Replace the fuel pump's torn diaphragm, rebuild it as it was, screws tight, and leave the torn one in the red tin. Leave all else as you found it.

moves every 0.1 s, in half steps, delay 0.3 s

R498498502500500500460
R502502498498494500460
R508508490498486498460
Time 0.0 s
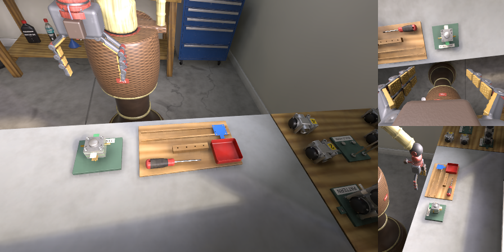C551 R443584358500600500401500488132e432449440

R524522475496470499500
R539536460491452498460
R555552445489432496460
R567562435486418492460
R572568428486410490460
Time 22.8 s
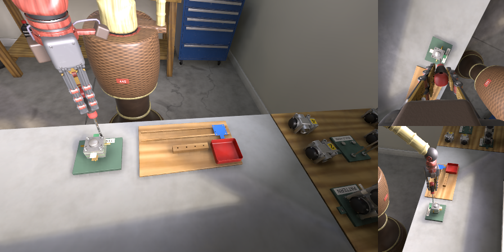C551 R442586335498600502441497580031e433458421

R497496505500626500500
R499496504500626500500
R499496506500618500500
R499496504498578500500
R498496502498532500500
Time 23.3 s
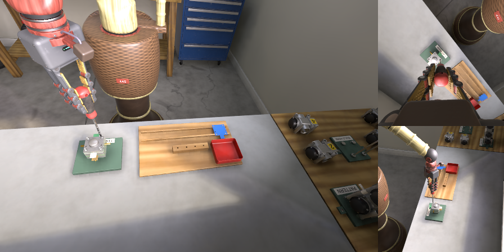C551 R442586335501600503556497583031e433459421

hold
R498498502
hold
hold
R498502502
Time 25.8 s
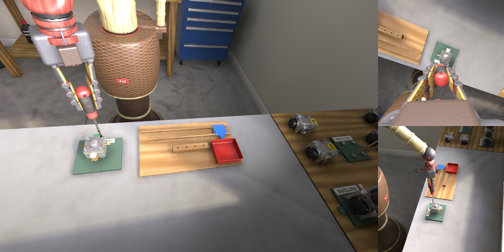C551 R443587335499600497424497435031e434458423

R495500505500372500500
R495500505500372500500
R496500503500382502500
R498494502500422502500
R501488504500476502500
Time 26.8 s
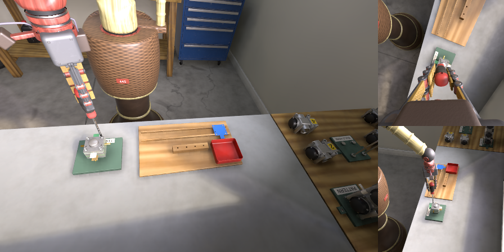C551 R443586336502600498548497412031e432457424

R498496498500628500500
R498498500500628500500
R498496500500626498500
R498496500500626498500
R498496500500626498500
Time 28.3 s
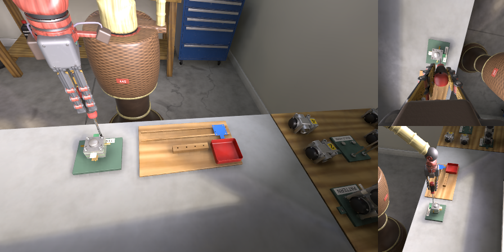C551 R442586335498600502471497596031e434459421

R499496504500626500500
R499498504500618500500
R499496504500578500500
R498496502500532500500
hold
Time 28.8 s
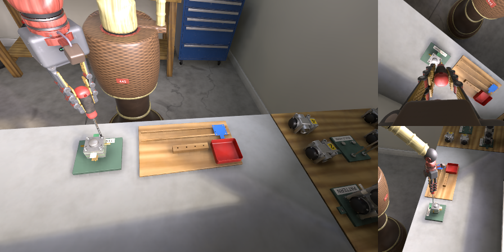C551 R442586335501600502573498569031e433459421

hold
R498502500
R498508500500492500500
R498508500500452500500
R498500500500406500500
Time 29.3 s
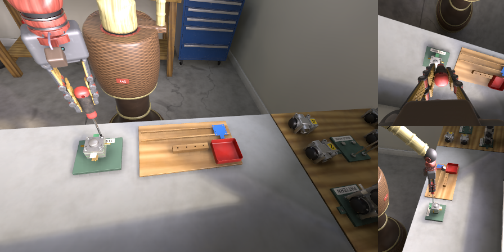C551 R442586335501600502587498550031e432458422

R500500500500378500500
R500500500500372498500
R500500502500372498500
R500500502500372498500
R501500504500372498500
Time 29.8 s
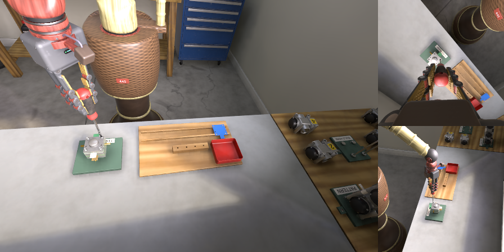C551 R442587335499600503539497592031e433459420

R501500504500372498500
R501500504500372498500
R501500504500372500500
R501500504502372500500
R499500504502372500500
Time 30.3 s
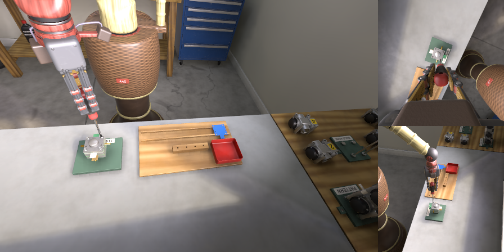C551 R442587335497600501434497575031e434459421

R499500506502372500500
R497500507500372500500
R497500507500372500500
R497500505502372500500
R496500503502372502500
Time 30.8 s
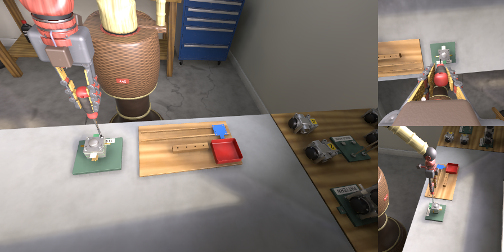C551 R443587335497600498401497485031e434458423

R496500503502372502500
R497500505500372502500
R495500505500372502500
R494500503500372500500
R494500503500380500500
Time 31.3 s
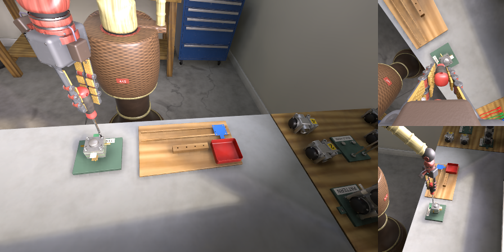C551 R443587335500600497471497404031e433458423

R498494502500422502500
R501488504498476502500
R501488504498544500500
R500490502500596500500
R498494502500622500500
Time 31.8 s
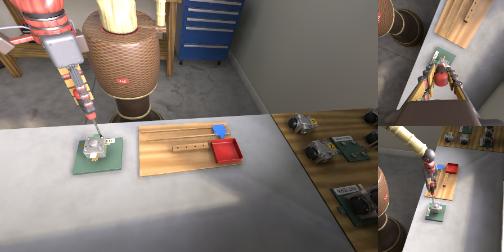C551 R442587335503600499564497424031e432458423

R500496500500626500500
R500498500500626498500
R500498500500626498500
R498496500500626498500
R498496500500626500500
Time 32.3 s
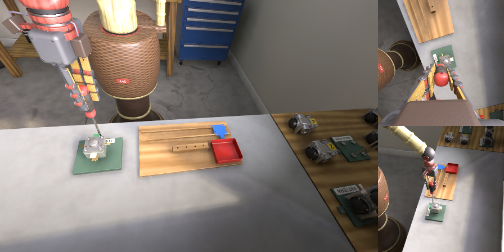C551 R443586336500600497484497401031e433457424

R496496501500626500500
R498496500500628498500
R498496500500628498500
R496496501500626498500
R496496501500626500500
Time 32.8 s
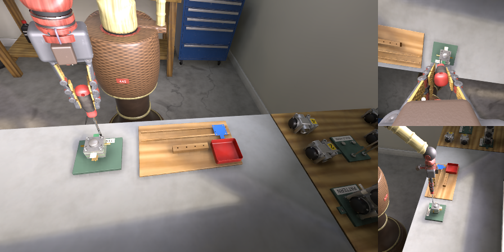C551 R443586335497600498404497471031e434458423

R496496501500628500500
R496496501500628498500
R494498503500626498500
R495496505500626498500
R495496505500626500500
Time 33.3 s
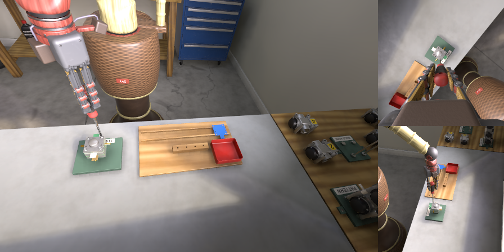C551 R443586335497600501432497574031e434459422

R496496503500626500500
R498498502500628500500
R498496502500628498500
R497496505500618498500
R497496505500576500500
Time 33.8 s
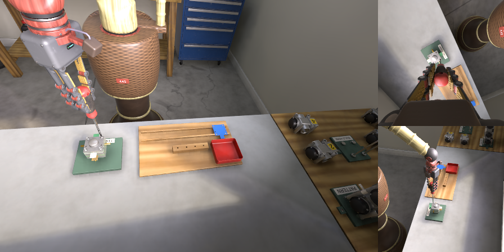C551 R442586335500600503536497593031e433459421

R499498504500532500500
hold
hold
R498502502
R498508502500492500500
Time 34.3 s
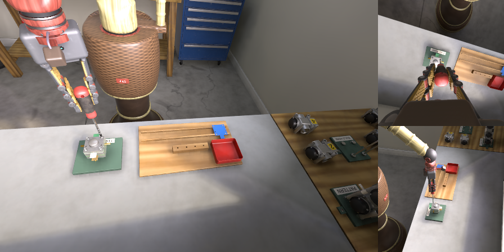C551 R442586335502600502587497549031e432459422

R498506500500450500500
R500502500500404500500
R500500500500378500500
R500500500498372500500
R500500500500372498500
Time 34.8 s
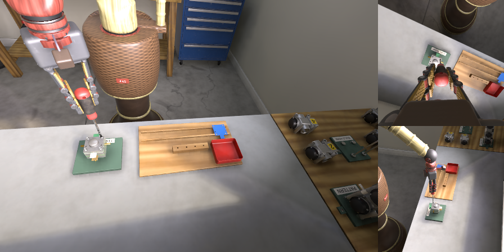C551 R442587335501600503574497567031e433459421

R500500502500372498500
R500500502500372498500
R501500504500372498500
R501500504500372498500
R501500504500372498500
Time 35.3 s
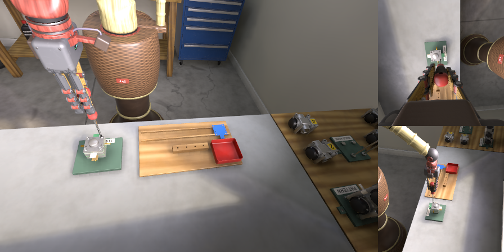C551 R442587335498600502473497596031e434460420

R501500504502372500500
R501500504502372500500
R499500506502372500500
R497500507500372498500
R497500507502372500500
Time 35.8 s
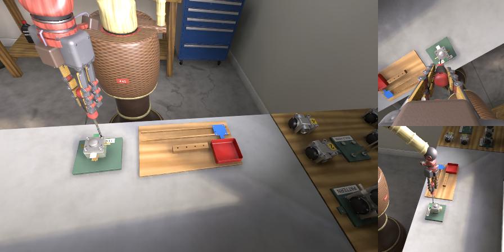C551 R443587335496600499402497518031e434459422

R497500505502372500500
R497500505502372502500
R497500505500372502500
R495500505500372502500
R494500503500372502500
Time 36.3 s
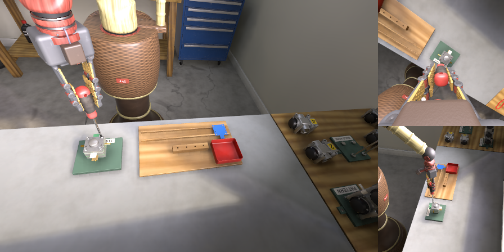C551 R443587335499600497441497419031e433458424

R494500501500374502500
R496500501500382502500
R496494503500422502500
R499488504498476500500
R499488504498544500500
